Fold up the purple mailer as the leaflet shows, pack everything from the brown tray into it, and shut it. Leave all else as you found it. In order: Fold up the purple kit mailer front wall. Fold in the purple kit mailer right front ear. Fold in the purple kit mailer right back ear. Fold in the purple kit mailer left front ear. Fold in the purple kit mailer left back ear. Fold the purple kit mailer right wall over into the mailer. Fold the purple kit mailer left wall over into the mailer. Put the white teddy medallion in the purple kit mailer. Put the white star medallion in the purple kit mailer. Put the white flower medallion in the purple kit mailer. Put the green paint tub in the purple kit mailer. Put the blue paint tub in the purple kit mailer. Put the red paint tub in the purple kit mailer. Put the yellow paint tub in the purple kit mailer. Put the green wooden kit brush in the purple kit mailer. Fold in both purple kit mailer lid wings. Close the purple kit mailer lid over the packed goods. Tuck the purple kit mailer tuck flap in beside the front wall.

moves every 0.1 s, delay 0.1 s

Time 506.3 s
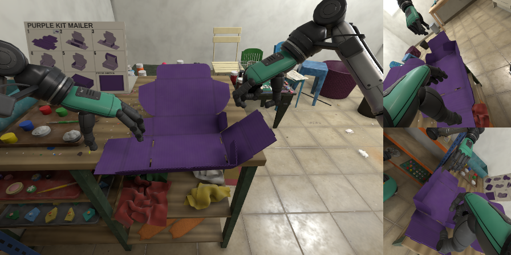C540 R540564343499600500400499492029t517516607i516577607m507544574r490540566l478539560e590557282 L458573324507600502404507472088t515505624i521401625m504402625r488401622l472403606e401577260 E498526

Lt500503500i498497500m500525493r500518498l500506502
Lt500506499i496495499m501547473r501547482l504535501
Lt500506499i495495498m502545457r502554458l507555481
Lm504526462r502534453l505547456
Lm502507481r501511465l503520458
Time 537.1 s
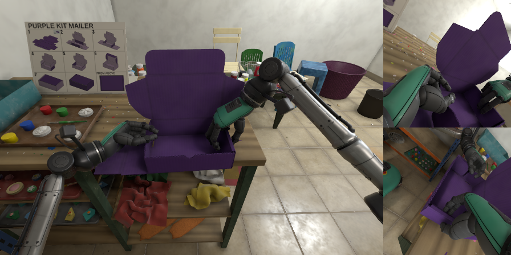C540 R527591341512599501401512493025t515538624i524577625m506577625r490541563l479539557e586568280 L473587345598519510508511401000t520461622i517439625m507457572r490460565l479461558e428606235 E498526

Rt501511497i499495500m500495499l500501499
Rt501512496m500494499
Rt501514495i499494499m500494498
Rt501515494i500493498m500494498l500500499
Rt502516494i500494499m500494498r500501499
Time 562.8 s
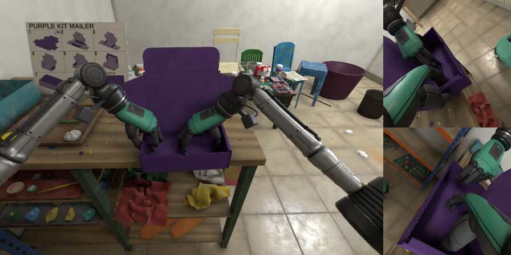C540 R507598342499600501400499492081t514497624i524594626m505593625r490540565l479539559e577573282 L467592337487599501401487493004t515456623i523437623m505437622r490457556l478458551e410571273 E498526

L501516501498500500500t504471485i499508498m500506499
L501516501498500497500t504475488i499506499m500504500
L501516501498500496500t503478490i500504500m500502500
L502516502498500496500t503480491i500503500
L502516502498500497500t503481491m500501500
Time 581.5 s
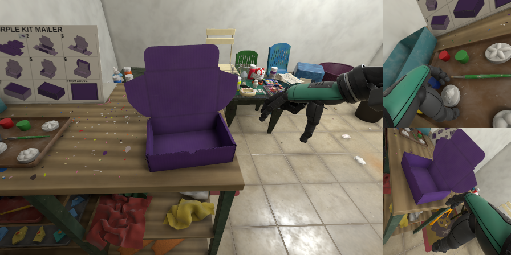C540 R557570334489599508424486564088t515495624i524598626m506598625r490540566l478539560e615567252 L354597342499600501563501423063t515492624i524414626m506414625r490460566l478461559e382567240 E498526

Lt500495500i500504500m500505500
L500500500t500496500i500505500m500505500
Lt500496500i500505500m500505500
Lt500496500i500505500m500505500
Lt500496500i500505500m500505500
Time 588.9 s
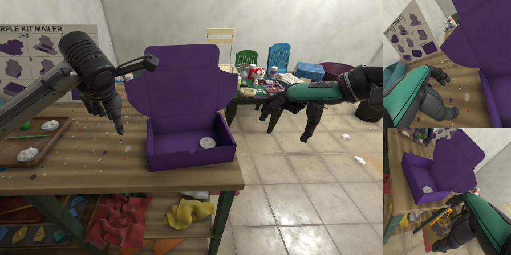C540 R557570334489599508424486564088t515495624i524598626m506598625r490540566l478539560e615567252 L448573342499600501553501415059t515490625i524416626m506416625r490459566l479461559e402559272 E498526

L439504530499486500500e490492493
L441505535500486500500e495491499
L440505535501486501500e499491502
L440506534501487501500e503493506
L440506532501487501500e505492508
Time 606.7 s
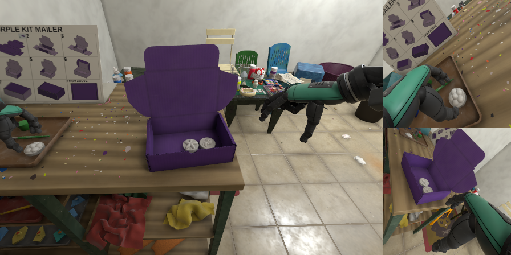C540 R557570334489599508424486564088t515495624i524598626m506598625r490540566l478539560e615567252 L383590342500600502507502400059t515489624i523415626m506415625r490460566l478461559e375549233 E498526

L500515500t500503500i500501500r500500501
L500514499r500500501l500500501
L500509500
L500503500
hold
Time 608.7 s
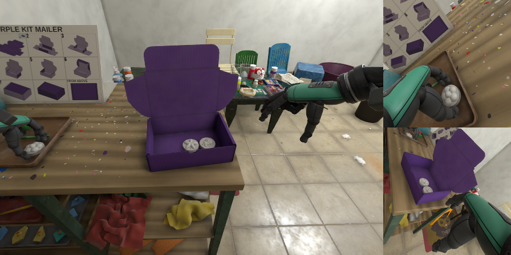C540 R557570334489599508424486564088t515495624i524598626m506598625r490540566l478539560e615567252 L383597343499600502507502400054t515488624i523419626m506419626r490460566l479461560e375551233 E498526

L500500500t500496500i500505500m500505500
Lt500496500i500505500m500505500
Lt500496500i500506500m500505500
Lt500499500i500501500m500501500
Lt500494499i500502499m500502499r500500499l500500499
Lt501489499i500504499m500504499r500500497l500500497
Lt501487498i499506499m500505498l501500497
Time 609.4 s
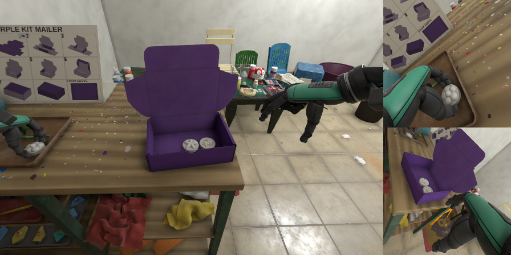C540 R557570334489599508424486564088t515495624i524598626m506598625r490540566l478539560e615567252 L383597343499600502507502400046t515486624i524425626m506425626r490460566l479461559e375551233 E498526

Lr500500497
Li499507499m500506498r500500497l501499498
Ll501499498
Lr500500497l500500498
Lm500506499l500500498
L500494500t500490499i500505499m500505499r500499497l500500498
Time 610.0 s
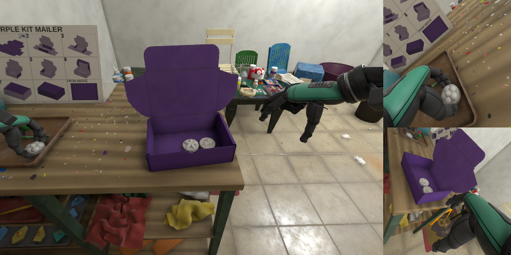C540 R557570334489599508424486564088t515495624i524598626m506598625r490540566l478539560e615567252 L383597343500600502507502400044t515484624i524425625m506425625r490460561l479460555e375551233 E498526

L500485500t500492499m500504499l500499498
L504474500i500504499
L511467500t500493500r499499499l500499499
L526467500499501500500t500494500i499503500m500503500l500499500
L544472501r500499501l500500501
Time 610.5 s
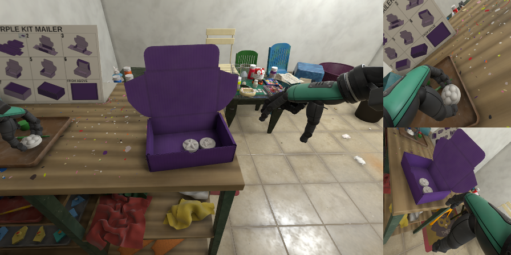C540 R557570334489599508424486564088t515495624i524598626m506598625r490540566l478539560e615567252 L385588343499600502507502400044t515485624i524426625m506425625r490459558l478459552e375550234 E498526

L555477501m500502500
L558478501500501500500t501494499l501501501
L559481500500502500500r500500501l501500501
L560485499
L560490497500502500500r500500501l500500501
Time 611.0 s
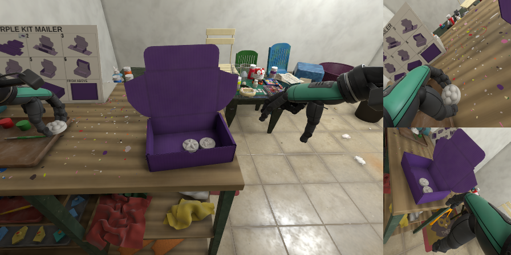C540 R557570334489599508424486564088t515495624i524598626m506598625r490540566l478539560e615567252 L411576343500600502505502400045t515485624i524425626m506425626r490458559l479459553e379554244 E498526

L561495495e517508528
L562498495499502499500t500495500
L562500495
L562500498500502500500i500503500
L561500502
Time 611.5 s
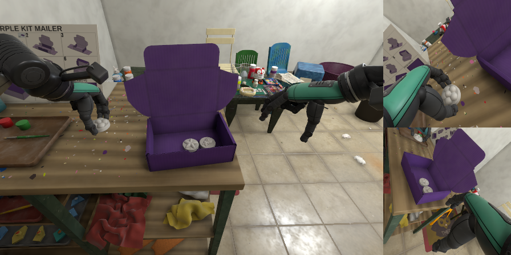C540 R557570334489599508424486564088t515495624i524598626m506598625r490540566l478539560e615567252 L443573341500600501503501400045t515485624i524425626m506425626r490458560l478459554e390559259 E498526

L562499506500502500500
L562499507
L560501507500502500500e541499529
L557503506e540497524
L543514504
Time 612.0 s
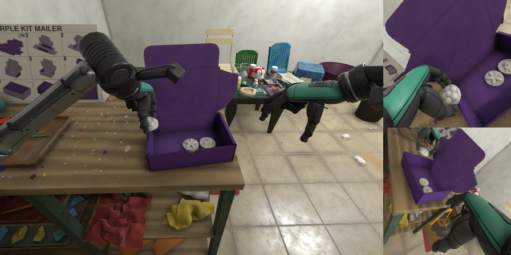C540 R557570334489599508424486564088t515495624i524598626m506598625r490540566l478539560e615567252 L475574344500600500500500400045t515485625i524425626m506425626r490458560l478459554e410562276 E498526

L524531502
L508543501
L501546500500501499500
L499538499
L499527499
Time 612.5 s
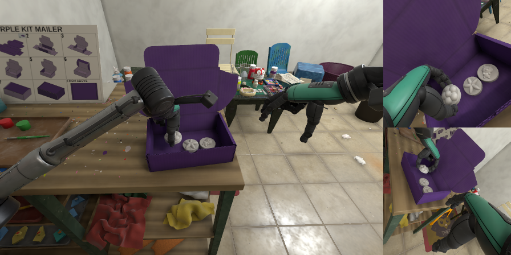C540 R557570334489599508424486564088t515495624i524598626m506598625r490540566l478539560e615567252 L487589345500600500499500400045t515485625i524425626m506425626r490458560l478459554e418568278 E498526

L500514500
hold
hold
hold
Lt500496500i500502500
Lt500499500i500501500m500501500
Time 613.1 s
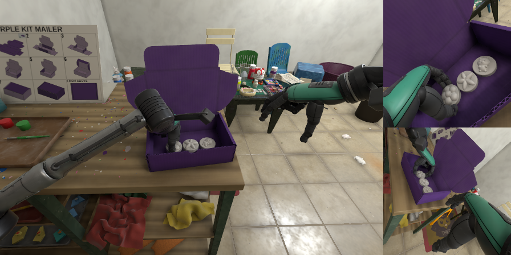C540 R557570334489599508424486564088t515495624i524598626m506598625r490540566l478539560e615567252 L487597345500600501498501400045t515485625i524425626m506425626r490458560l478459554e417571275 E498526

Lt500501500i500499500m500499500
Lt500501500i500498500m500498500
Lt500502500i500498500m500497500
Lt500503500i500497500m500497500
Lt500506500i500492500m500493500r500500501l500500501
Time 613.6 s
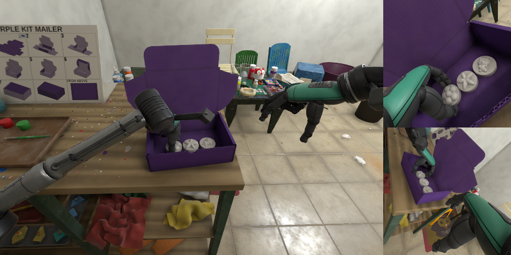C540 R557570334489599508424486564088t515495624i524598626m506598625r490540566l478539560e615567252 L487597345500600501498501400048t515487625i524423626m506423626r490458560l478459554e417571275 E498526

Lt500504500m500493500r500500502l500500502
Lt500501500
Lm500498500r500500502l500500502
L500495499r500500502
L500476499l500500502e500489506
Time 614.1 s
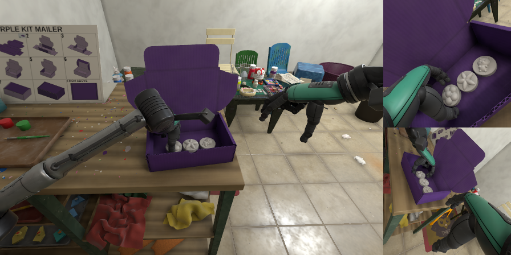C540 R557570334489599508424486564088t515495624i524598626m506598625r490540566l478539560e615567252 L487597345500600501498501400060t515491625i524416626m506415626r490458562l478460556e417571275 E498526

L500457500r500500502e502481511
L498448500500499500500e504478513
L492452499500498500500r500501501l501501501e501480510
L475467497500494500500r500501501
L457483495500491500500
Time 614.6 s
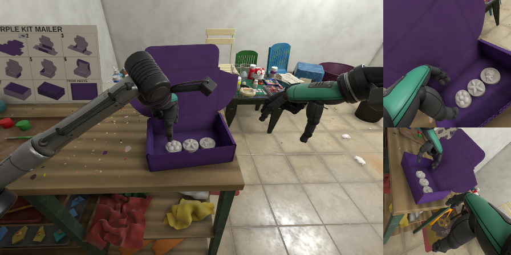C540 R557570334489599508424486564088t515495624i524598626m506598625r490540566l478539560e615567252 L487580345501600501499501400060t515491625i524416626m506415626r490458564l478460558e417563280 E498526

L443494493500488500500r500501501l500501501
L437498493500486500500
L436499493499486501500
L437500495499486501500e466494473
L437501500500486500500e469492473
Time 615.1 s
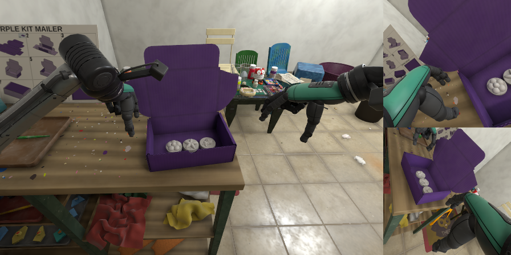C540 R557570334489599508424486564088t515495624i524598626m506598625r490540566l478539560e615567252 L458574342501600501521501402060t515491625i524416626m506415626r490460566l479461560e401562270 E498526

L437502505500486500500e473492475
L437504509499487500500
L437503511500487501500
L437502512500487501500
L437502512500487501500
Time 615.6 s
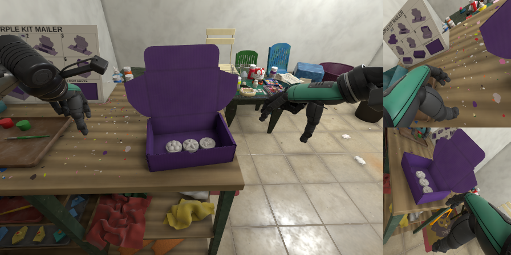C540 R557570334489599508424486564088t515495624i524598626m506598625r490540566l478539560e615567252 L425575344500600501544500410060t515491625i524416626m506415626r490460566l478461560e388559258 E498526

L437503512500487500500
L438504511500486500500
L438504511501486501500
L438505510501487501500e496492498
L438508509501487501500
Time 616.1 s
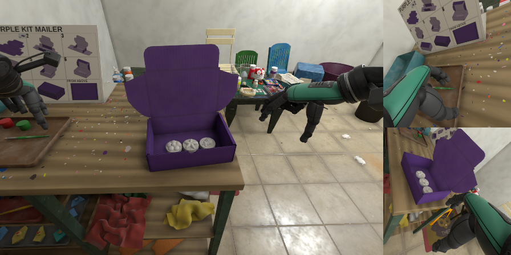C540 R557570334489599509424486564088t515495624i524598626m506598625r490540566l478539560e615567252 L396576350500600500562500421060t515491625i524416626m506415626r490460566l478461560e385556254 E498526

L438512506500487500500
L439516505500487500500
L444515504501488501500
L466509503501492501500
hold
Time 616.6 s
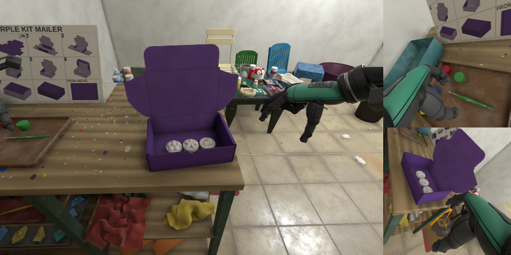C540 R557570334489599509424486564088t515495624i524598626m506598625r490540566l478539560e615567252 L364582353501600500578499438060t515491625i524416626m506415626r490460566l478461560e385554255 E498526

hold
hold
hold
hold
B503500500
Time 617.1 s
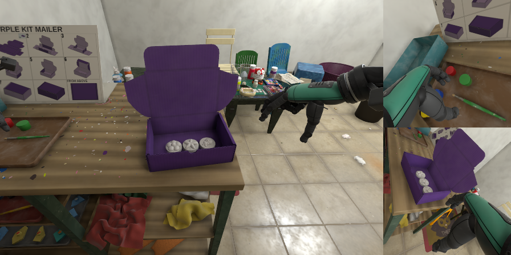C540 R557570334489599508424486564088t515495624i524598626m506598625r490540566l478539560e615567252 L358584354500600501581501442060t515491625i524416626m506415626r490460566l478461560e385554256 E498526

B510500500
B519500500
B525500500
B526500500
B523500500
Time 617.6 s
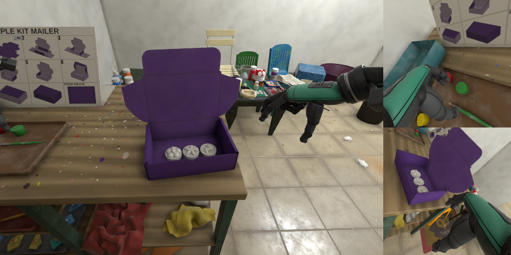C540 R557570334489599508424486564088t515495624i524598626m506598625r490540566l478539560e615567250 L358584354500600501581501442060t515491625i524416626m506415626r490460566l478461560e385554254 E498526

B516500500
B508500500
hold
hold
hold
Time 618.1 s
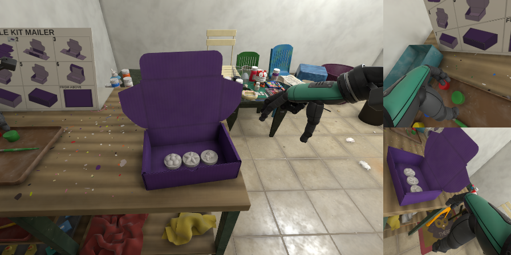C540 R557570334489599508424486564088t515495624i524598626m506598625r490540566l478539560e615567252 L358584354500600501581501442060t515491625i524416626m506415626r490460566l478461560e385554256 E498526

hold
L500506501t500497500i500501500m500504500
L499511500t500496500i500503500m500505500
L499514500t500496500
L499513500500500501500i500503500
